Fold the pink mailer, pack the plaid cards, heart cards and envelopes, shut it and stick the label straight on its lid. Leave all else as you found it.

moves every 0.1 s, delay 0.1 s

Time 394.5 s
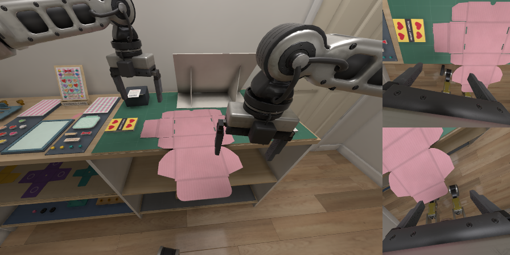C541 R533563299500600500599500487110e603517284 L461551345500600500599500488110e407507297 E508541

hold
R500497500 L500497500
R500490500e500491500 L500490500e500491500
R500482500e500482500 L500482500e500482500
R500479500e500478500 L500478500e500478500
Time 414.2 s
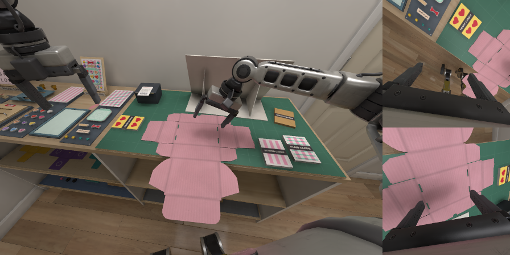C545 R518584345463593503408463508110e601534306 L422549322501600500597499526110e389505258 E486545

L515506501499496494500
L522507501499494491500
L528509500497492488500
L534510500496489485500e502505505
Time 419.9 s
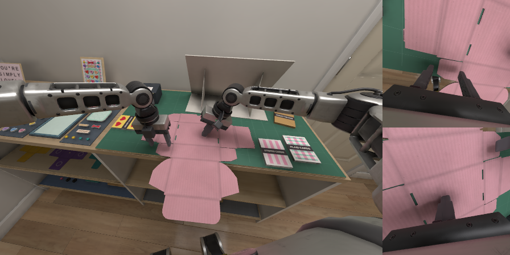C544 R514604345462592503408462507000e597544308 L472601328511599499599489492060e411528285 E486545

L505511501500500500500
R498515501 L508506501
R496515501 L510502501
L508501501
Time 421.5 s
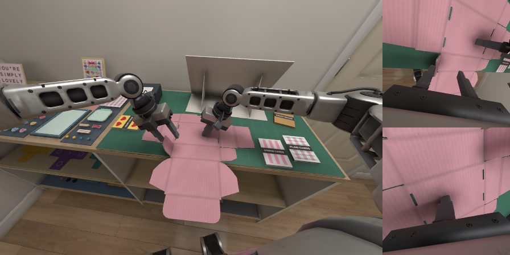C544 R515604346462592504408462507000e597543309 L484587327543590497590457493041e406531282 E486545

R500515500 L523514499499500492493
L520522500499500496500
L518521500499500496500
L515521500
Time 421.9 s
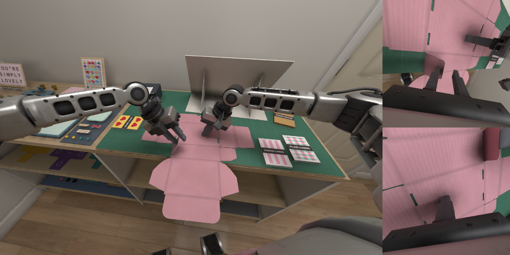C544 R515604346462592503408461507000e597543308 L493592326552585496585448493031e410537283 E486545

L512521501500500498500
L507514501
L501504502500500500496e501497501
L494490502500500507500
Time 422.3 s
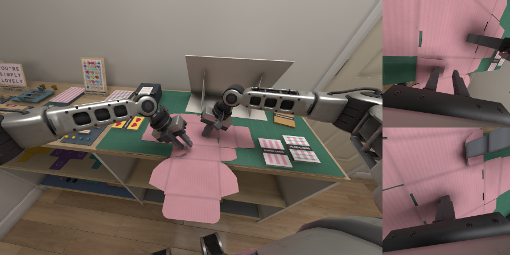C544 R515604346462592503408461507000e597543308 L497599325554584496584446493031e412540284 E486545

L488478503501500513493
L482475504502500517500
R500514500 L478477504502501517500
R500507500 L478479506502504515500
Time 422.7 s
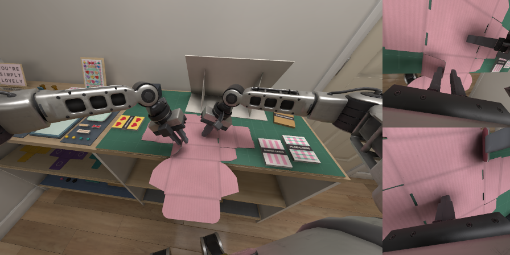C544 R515604346462592503408461507000e597543308 L492590326537593498593463492020e413527286 E486545

R500500500 L482482508502508512497
R500492500 L492489510503512506500
R500485500 L501495511504516500500
R500481500 L505499511504518498500
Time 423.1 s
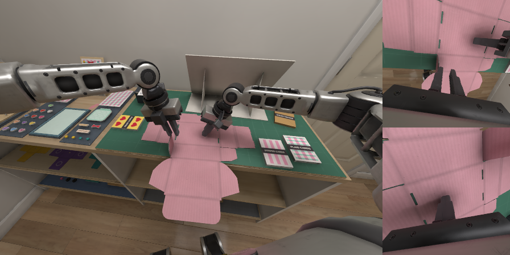C545 R515602345463593503408462508000e597541308 L486583329524597498595476478017e416523286 E486545

R500481499500500500510 L506500511504518497497
R504484497500500499507 L507501511505518497500e507503503
R507486494500500498500 L507501511505517496500
R510490490500500497507 L507501510505517496500
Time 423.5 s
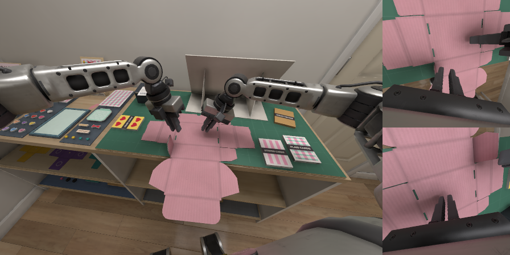C545 R516593344464593503407464508004e599539307 L489583334528596497582475449014e419525288 E486545

R512495488500500496514 L506501510505517497496
R513498488499499495500 L506501511505518497500
R513499487499500495507 L507501511505518496500
R513500487499500496500 L507502511505517496500
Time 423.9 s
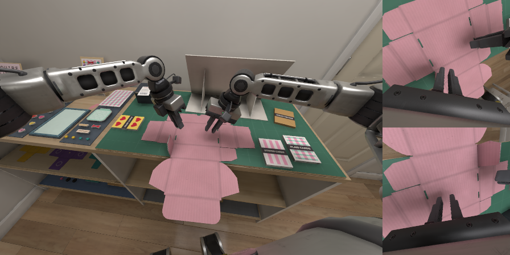C545 R521592339469595502405469508025e602537305 L491584338531595496567475430010e423528290 E486545

R513500487500500496507 L507502510506517497500
R513499487500500496500 L507503510506517497500
R513499487499500495507 L506503511506517496503
R513499487499500495500 L506503511506517496500
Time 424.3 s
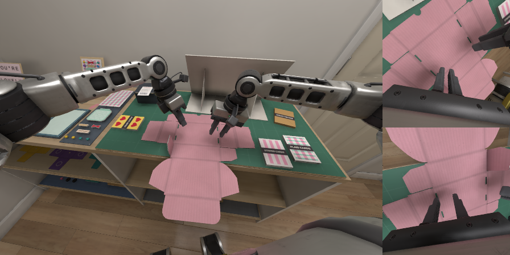C545 R526591334475597502404475508039e606536302 L494584343535593495546479414010e428532291 E486545

R513499487499500495507 L507503511507517496494e510503502
R513499487500500496500e506494494 L507503511507517497500
R513499487500500496507 L507503511507517497492
R513498488499500496500 L507503510507516496500
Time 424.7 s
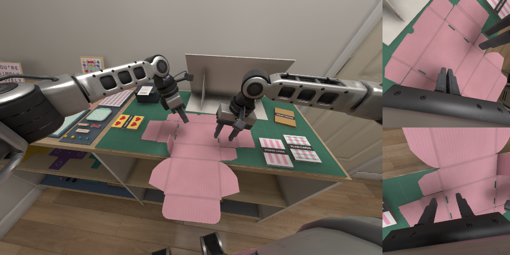C545 R532590328482598502402481508053e609533299 L497585347539592495522486403000e433532292 E486545

R513499487499500496507 L506504510507516496500
R513499487499500496500 L506504511507517496500
R512499488499500496500 L506503510507516496500
R508500493500500497500 L504502506505510498500
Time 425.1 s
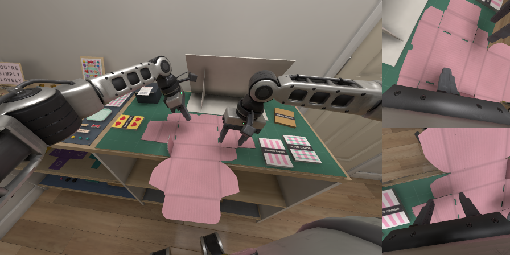C545 R538590323487599501401487508060e612533296 L499587352543590494497495400000e440535293 E486545

hold
hold
L500500500
R500502500 L500504500
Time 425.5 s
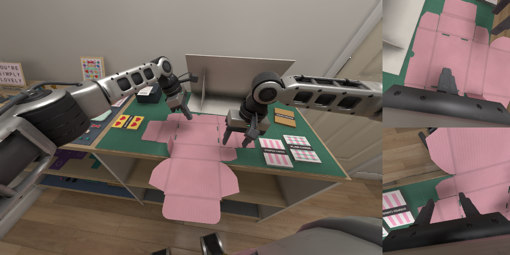C545 R539590322489599501401489508060e613532295 L500587353543590494491498400000e440535293 E486545

R499510500 L500523501
R499518500 L499542501
R499521500 L500541500
R500519500 L500528500
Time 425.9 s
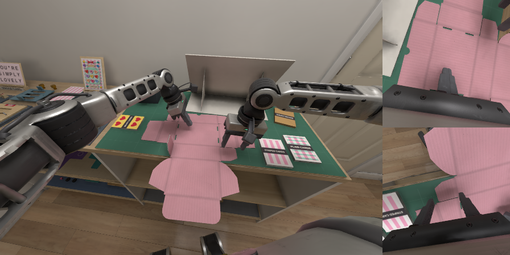C545 R539597322489599501401489508060e612535296 L500601353544590494491498400000e443543292 E486545

R500517500 L500520500
R500516500 L500517500
R497514501 L500518500
R494511503
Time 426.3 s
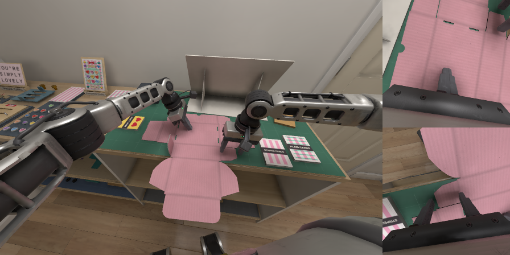C544 R539603322489599501401489508060e611537297 L500603354544589495491499400000e444545293 E486545

R491507503 L502518500
R490503503 L503518500
R490502503 L504518500
R490500503
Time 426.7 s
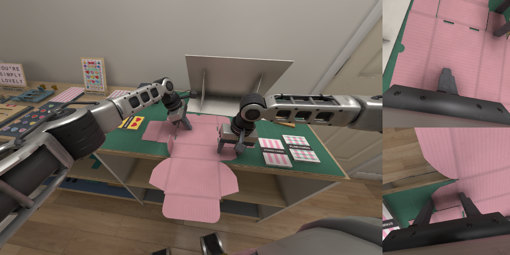C544 R537604322492600501401492509062e609538300 L500603354544590495491499400000e444545293 E486545

R491496503500499503500
R490491503500499504500
R489485504500499508500
R486481504501499512500
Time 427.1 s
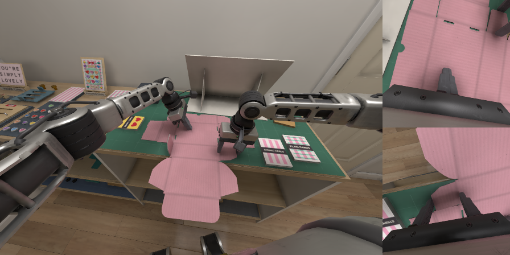C544 R536599322489599500401489508063e609537299 L500603354543590495491499400000e445544293 E486545

R484479505502500516500
R481479505502500519500
R478482505502499520500 L503518499
R476486505502499520493 L501518500e502505498
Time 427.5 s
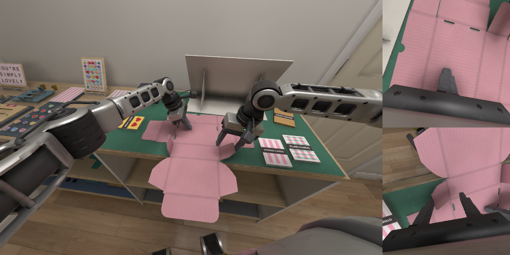C544 R532591323471596502405471508062e614535294 L500603354543590495491499400000e445544293 E486545

R475492505502499519500 Le502503498
R475499505502499516481
R476509505501499512500
R477515505500499509493
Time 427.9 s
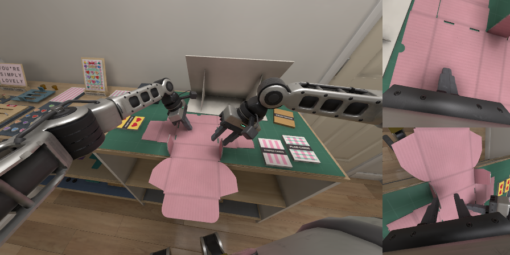C544 R522588324451587504413451507030e615536293 L500603354544589495491499400000e445544293 E486545

R481522504500500505500 L500518500
R481520504500500504500e490507511
R485521504500500503500
R488521504
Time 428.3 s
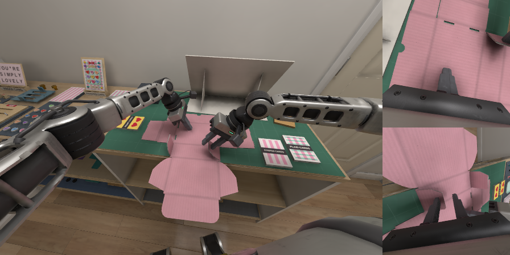C544 R515596324447584504416446506030e611540297 L500603354544589495491499400000e445544293 E486545

R494515503500500501500
R498504502500500500496
R506490501499500493500
R513478501498500486493
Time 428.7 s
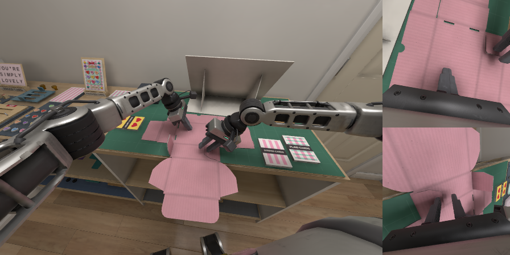C544 R514598324449586504414449507026e609540299 L500604354544589495491499400000e445544293 E486545

R518475500498500483500
R522479497499500483489
R524485488501501483500
R523490480502501483493
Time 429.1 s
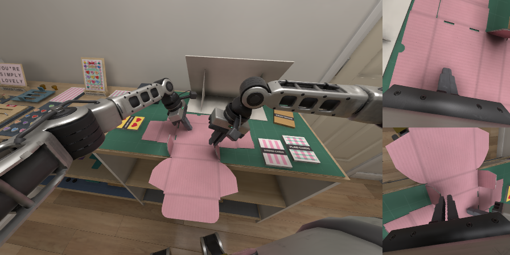C544 R523588321472596504404472507007e608535301 L500604354544589495491499400000e445544293 E486545

R517498475502501482500
R510507476501501483500e483494516
R505523483500500486500e482503516
R502533491499500490500e481510514
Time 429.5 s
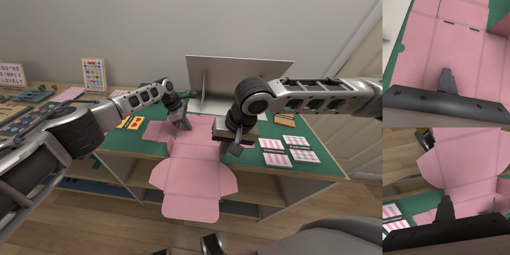C544 R528590311495600508400495508000e603533306 L500603354544589495491499400000e445544293 E486545

R500525496499500495500e488510508
R500510500
hold
hold
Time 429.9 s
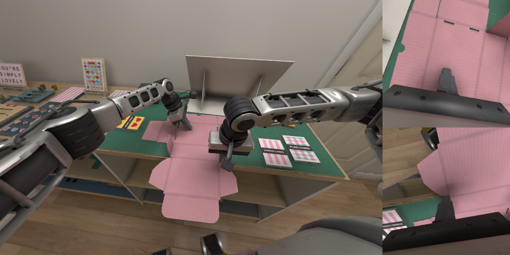C544 R528597309500600507400499508000e600536308 L500603354544589495491499400000e445544293 E486545

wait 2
R500502503
R500502505
hold
R500502503
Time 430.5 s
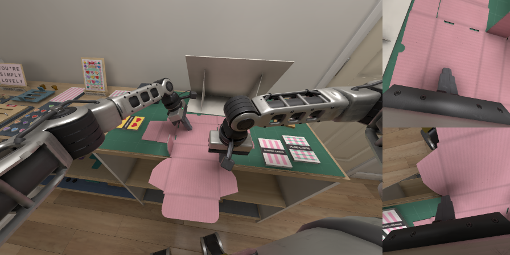C544 R528597310500600507400499508000e600536308 L500603354544589495491499400000e445544293 E486545

hold
hold
R501497510498500500500
R501493517497501500500
R501489519496501500500
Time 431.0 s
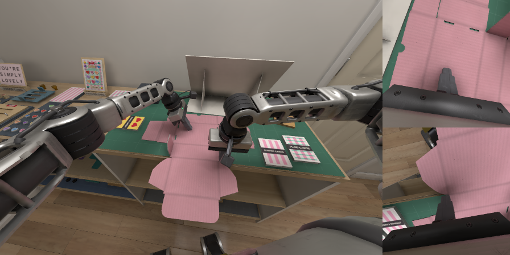C544 R528595313500600505400500508000e600535308 L500603354544589495491499400000e445544293 E486545

R501488519496500500500
R502489521495500501500
R502491523493500501500
R503494525491500501500
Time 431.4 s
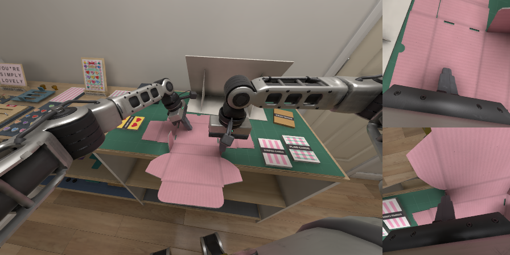C544 R529589319499600496400500508000e600533308 L500603354544589495491499400000e445544294 E486545

R503497525489500501500
R503500525489501501500
R503503524488501501500
R503507523488500501500
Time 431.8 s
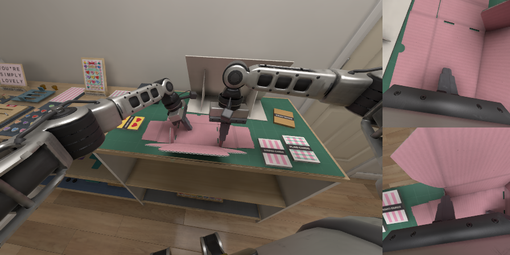C544 R529586328498598479400500509000e596533311 L500604354544589495491499400000e445544293 E486545

R503509523488500502500
R503512521488500502500
R502514519488500501500
R502512512492500500500
